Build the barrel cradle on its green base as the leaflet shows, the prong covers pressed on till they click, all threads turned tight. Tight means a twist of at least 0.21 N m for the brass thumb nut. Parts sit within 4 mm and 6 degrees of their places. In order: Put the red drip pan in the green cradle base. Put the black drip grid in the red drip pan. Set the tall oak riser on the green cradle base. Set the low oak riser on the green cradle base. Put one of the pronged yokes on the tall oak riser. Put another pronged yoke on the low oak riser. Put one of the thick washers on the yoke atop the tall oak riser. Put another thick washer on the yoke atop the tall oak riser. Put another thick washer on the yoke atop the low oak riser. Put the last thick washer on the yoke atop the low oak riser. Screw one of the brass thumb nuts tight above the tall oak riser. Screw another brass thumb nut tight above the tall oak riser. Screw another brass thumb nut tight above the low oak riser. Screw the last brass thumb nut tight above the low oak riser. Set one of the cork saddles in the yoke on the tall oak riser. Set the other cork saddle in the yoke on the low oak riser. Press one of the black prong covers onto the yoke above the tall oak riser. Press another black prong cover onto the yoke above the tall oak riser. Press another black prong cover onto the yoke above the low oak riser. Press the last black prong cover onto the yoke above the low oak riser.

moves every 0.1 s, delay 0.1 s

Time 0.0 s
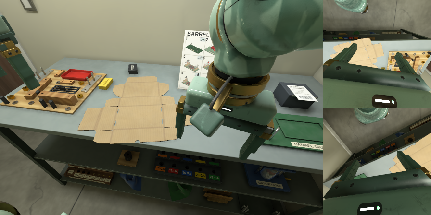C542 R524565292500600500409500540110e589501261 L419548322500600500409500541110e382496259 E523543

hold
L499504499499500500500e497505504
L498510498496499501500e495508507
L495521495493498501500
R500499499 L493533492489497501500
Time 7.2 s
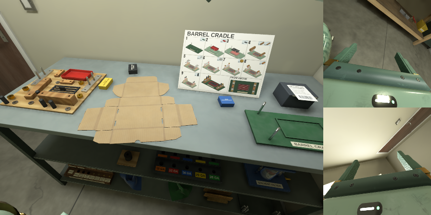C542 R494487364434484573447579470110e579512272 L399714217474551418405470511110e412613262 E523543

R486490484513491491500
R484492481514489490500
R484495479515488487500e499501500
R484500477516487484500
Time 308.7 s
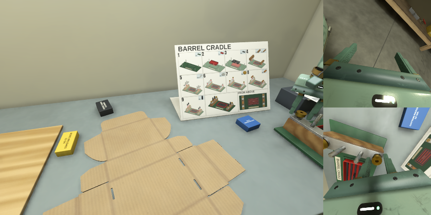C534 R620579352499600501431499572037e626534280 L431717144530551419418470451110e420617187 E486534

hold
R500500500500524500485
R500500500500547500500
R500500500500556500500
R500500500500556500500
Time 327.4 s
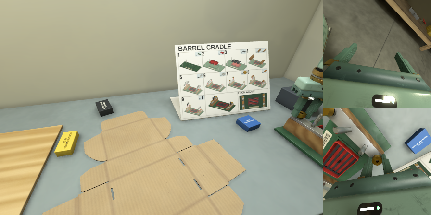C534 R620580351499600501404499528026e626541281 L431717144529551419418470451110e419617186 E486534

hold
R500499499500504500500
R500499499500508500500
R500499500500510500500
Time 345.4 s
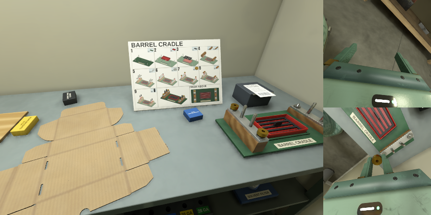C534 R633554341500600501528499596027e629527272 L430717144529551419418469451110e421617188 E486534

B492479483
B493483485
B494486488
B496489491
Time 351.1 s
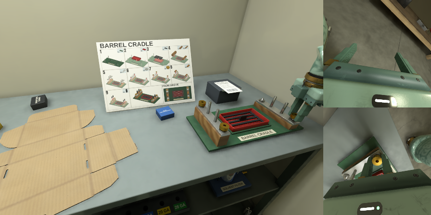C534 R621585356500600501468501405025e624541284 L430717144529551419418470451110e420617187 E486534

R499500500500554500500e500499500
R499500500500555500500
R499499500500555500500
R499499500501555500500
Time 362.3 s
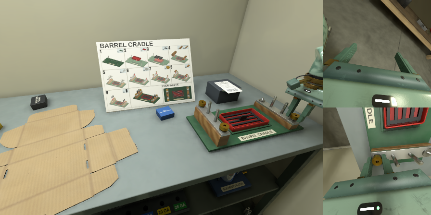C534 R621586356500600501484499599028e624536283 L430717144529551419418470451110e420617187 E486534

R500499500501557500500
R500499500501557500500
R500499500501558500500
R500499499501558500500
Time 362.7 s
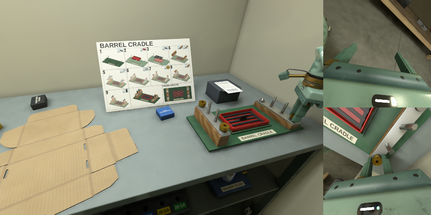C534 R621586356500600500562500579027e624537284 L430717144529551419418470451110e420617187 E486534

R500499499501557500500e501500500
R499499499501557500500
R499499499500557500500
R499499499500557500500
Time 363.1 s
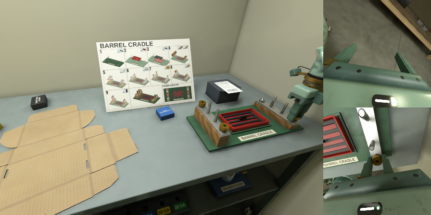C534 R621586356500600501600500507027e624538284 L430718144529551419418470451110e420617188 E486534

R499499499500557500500
R499499499500557500500
R499499499500557500500
R499498499500557500500
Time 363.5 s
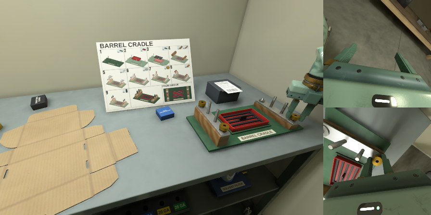C534 R621586356500600501572501430027e624540284 L430718144529551419418470451110e420617188 E486534

R499498499500557500500
R498498499500557500500e500499500
R498498500501557500500
R498498500501557500500
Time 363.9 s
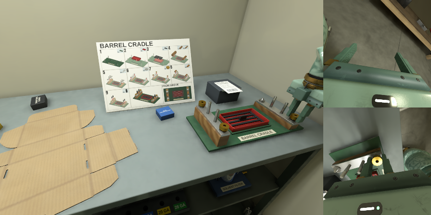C534 R621586356500600501497501400027e624540284 L430717144529551419418469451110e420617187 E486534

R498498500501556500500
R499498500501557500500
R499498500501557500500
R499498500501557500500
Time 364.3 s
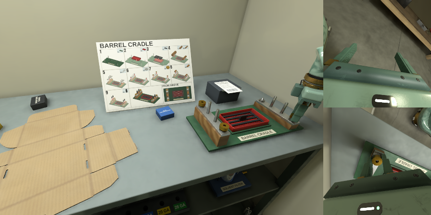C534 R621586356500600501424501435027e624541284 L430717144529551419418469451110e420617187 E486534

R499498500501556500500
R499498501501557500500
R499498501501553500500
R499498501501534500500
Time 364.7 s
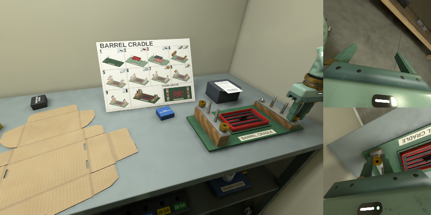C534 R621586356500600500401500512027e624543284 L430717144529551419418470451110e420617187 E486534

R499498501501513500500
hold
hold
R500499500500500500500
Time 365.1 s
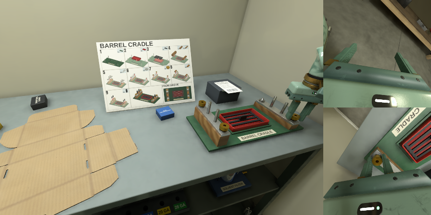C534 R621586356500600500406500533027e624543284 L430717144529551419418470451110e420617188 E486534

hold
hold
hold
R500500500500500500500
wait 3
R500499500500495500510
R500499500500476500509
R499498500500455500500
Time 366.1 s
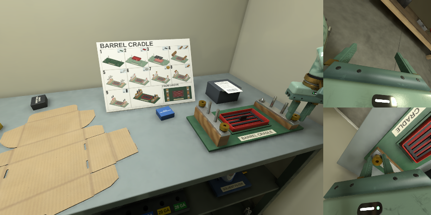C534 R621586356500600500404500527037e624543284 L430717144530551419418470451110e420617187 E486534

R499498500500445500500
R500499500500443500500
R500500500500443500500
R500500499500443500500
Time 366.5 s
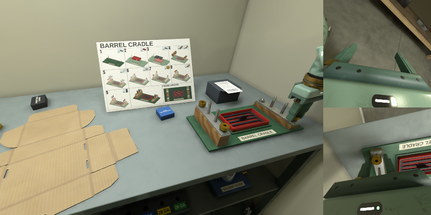C534 R621586356500600501413500450036e624542284 L430717144530551419418470451110e420617187 E486534

R500499499500444500500
R500499499500443500500
R500500500500443500500
R500500500500443500500
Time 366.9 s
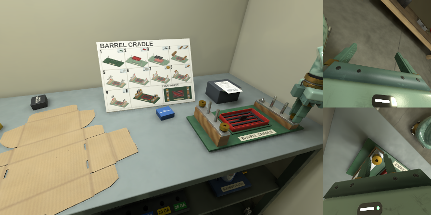C534 R621586356500600501478501402036e624541284 L430717144529551419418470451110e420617187 E486534

R500499500500443499500
R500499499500443499500
R500499499500443500500
R500499499499444500500e500494499
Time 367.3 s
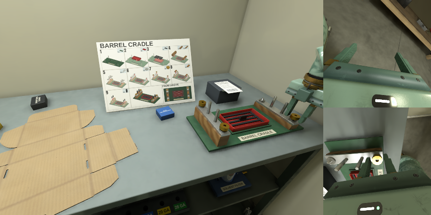C534 R621586356500600501557501418036e624540284 L430717144529551419418470451110e420617187 E486534

R501500499499443500500
R500499500500443500500
R500500500500443500500
R500499500500443500500
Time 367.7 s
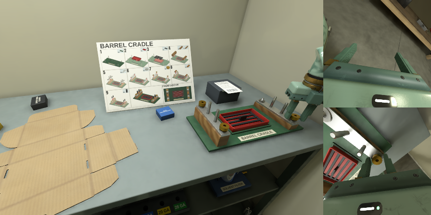C534 R621586356500600501599500487036e624539284 L430718144530551419418470451110e420617188 E486534

R500499499500444500500
R500499499500443500500
R500500499499443500500
R500500500499443500500
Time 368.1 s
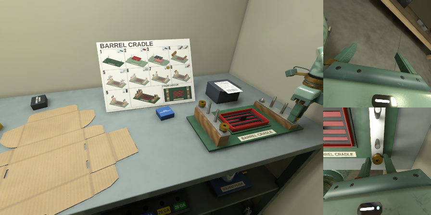C534 R621586356500600501576499565036e624538283 L430718144530551419418470451110e420617188 E486534

R500500500500444500500
R500499500500443500500
R500499499500443500500
R500499499499443500500
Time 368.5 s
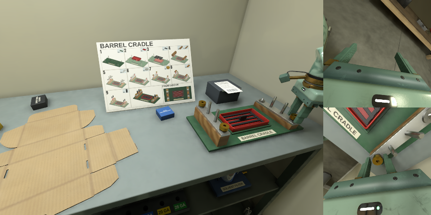C534 R621586356500600501504499600036e624538283 L430718144529551419418470451110e420617188 E486534

R500500499499444500500e500494501
R500499500500447500500
R500499500500466500500
R501500499500487500500
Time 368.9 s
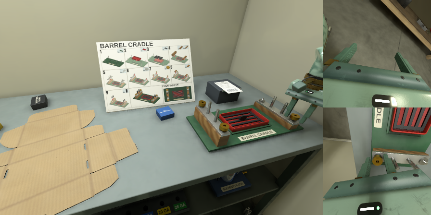C534 R621586356500600501433499574036e624536283 L430718144529551419418470451110e420617188 E486534

R500500500
hold
R500499500500505500485
R500499499500524500500
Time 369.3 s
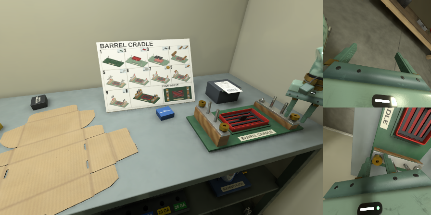C534 R621586356500600501430499571031e624536283 L430718144529551419418470451110e420617188 E486534

R500500499500544500500
R500500499500555500500
R500500499500557500494
R500500499500557500500
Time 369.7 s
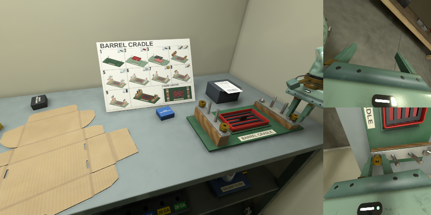C534 R621586356500600501485499599026e624537283 L430718144529551419418470451110e420617188 E486534

R501500499501557500500
R501500498501557500500
R500500498501557500500
R500500498500557500500
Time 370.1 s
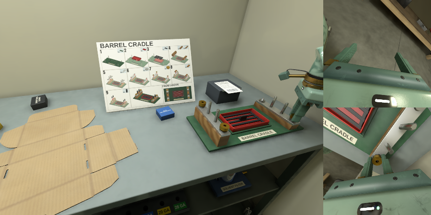C534 R621586356500600501563499578026e624538283 L430717144530551419418470451110e420617188 E486534

R500500498500558500500
R500500497500558500500
R500500497500558500500e501499499
R500500497500557500500
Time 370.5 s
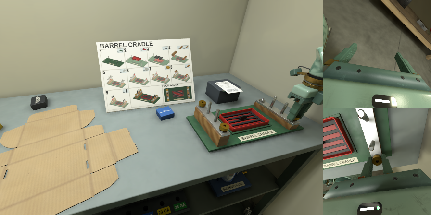C534 R621586356500600501600500505026e624539283 L430717144529551419418470451110e420617188 E486534

R499500497500557501500
R499500497500557501500
R499500497500557501500
R499500497500557501500
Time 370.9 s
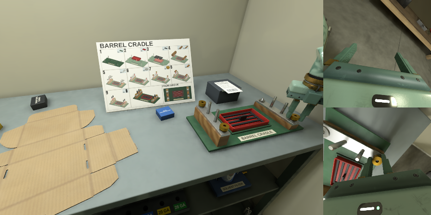C534 R621586356500600502571501430026e624540283 L430718144529551419418470451110e420617188 E486534

R499500498500557501500
R498499498500557501500
R498499498500557501500
R498499498500557501500
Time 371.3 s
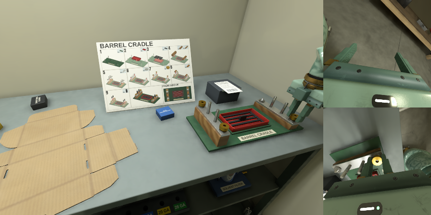C534 R621586356500600501496501400026e624541284 L430718144529551419418470451110e420617188 E486534

R498499498500557500500
R498499499501557500500
R498499499501557500500
R499499499501557500500e501499499
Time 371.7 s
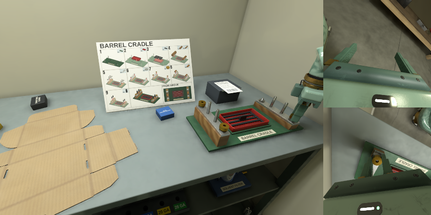C534 R621586356501600501423501436026e624543284 L430718144529551419418470451110e420617188 E486534

R499499499501557501500
R499499499501556500500
R499499500500553500500
R499499500500534500500
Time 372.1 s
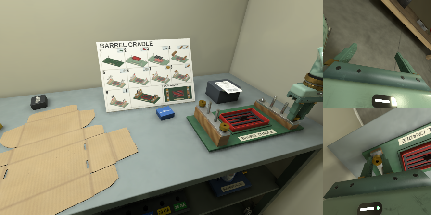C534 R621586356500600501401500513026e624543284 L430717144529551419418469451110e420617187 E486534

hold
R500499500500502500500
hold
R500499500500496500511
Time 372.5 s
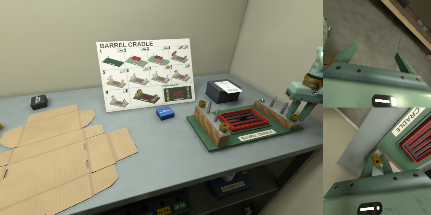C534 R621586356500600501406500533026e624543284 L430717144529551419418470451110e420617187 E486534

R500499500500478500500
R500500499500459500500
R500500499500449500500
R500500499500446500500
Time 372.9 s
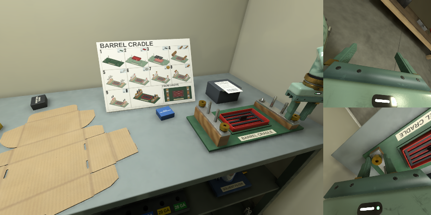C534 R621586356500600501400500493037e624543284 L430717144529551419418470451110e420617187 E486534

R500500500499446500500
R500499500499446500500
R500499500500447500500
R500499499500446500500
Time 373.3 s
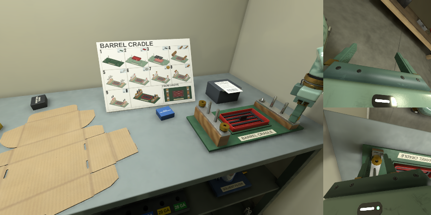C534 R621586356500600501434500425037e624542284 L431717144530551419418470451110e420617187 E486534

R500500499500446500500
R500500500500446500500
R500500500500447500500
R500499500500446500500
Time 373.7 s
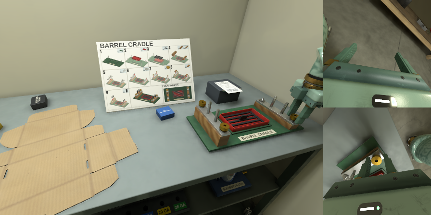C534 R621586356500600501507501400037e624541284 L430717144529551419418470451110e420617187 E486534

R500499499500446500500e501494499
R500500499500446500500
R500500499500447499500
R500500500499446499500
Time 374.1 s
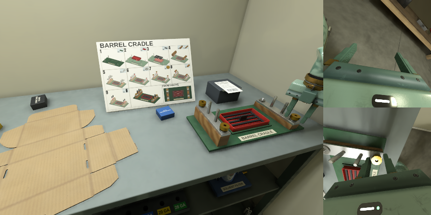C534 R621586356500600501575501434037e625539283 L431717144529551419418470451110e419617187 E486534

R500499500499446500500
R500499500500446501500
R500500499500447500500
R500500499500447500500
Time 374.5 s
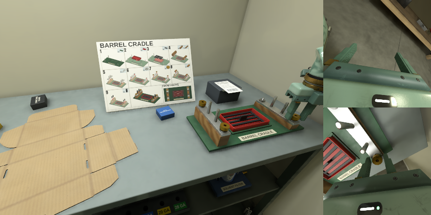C534 R621586356500600501600500507037e624539283 L430717144529551419418470451110e419617187 E486534

R500499500500446500500
R500499500500446500500
R500500500499446500500
R500500500499447500500
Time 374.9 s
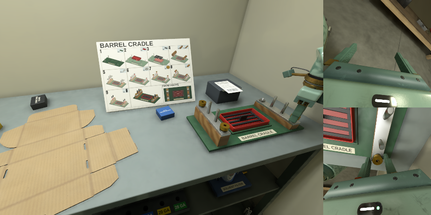C534 R621586356500600501566499575037e624538283 L430717144529551419418470451110e419617187 E486534

R500499500500446500500
R500499499500450500500
R500500499500468500500
R500500500500488500500
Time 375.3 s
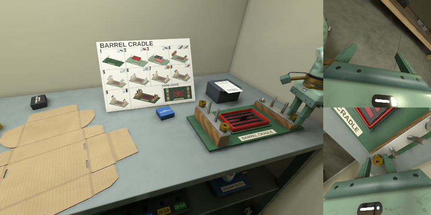C534 R621586356500600501499499600037e624537283 L430717144529551419418470451110e419617187 E486534

hold
hold
R500499499500523500485e500496500
R500499500500545500500
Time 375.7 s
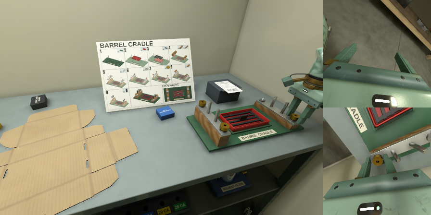C534 R621586356500600501497499600037e624537283 L430717144529551419418470451110e420617187 E486534

R500499500501555500500
R500499499501556500500
R500499499500557500500
R500499499500556500492
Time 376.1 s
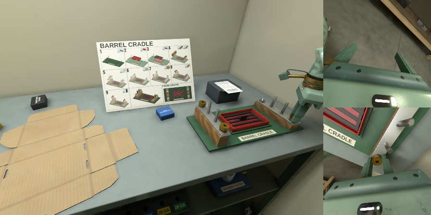C534 R621586356500600501569499572027e624538283 L430717144530551419418470451110e420617187 E486534

R500499499501556500500
R500499499501556500500
R499499499501556500500
R499499499500556500504
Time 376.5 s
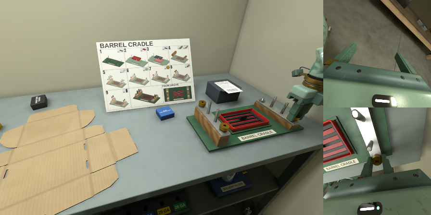C534 R621586356500600501600500499026e624539283 L430717144529551419418470451110e420617187 E486534

R500499499500556500500
R500499499501556500500
R500499499501556500500
R500499499501556500500
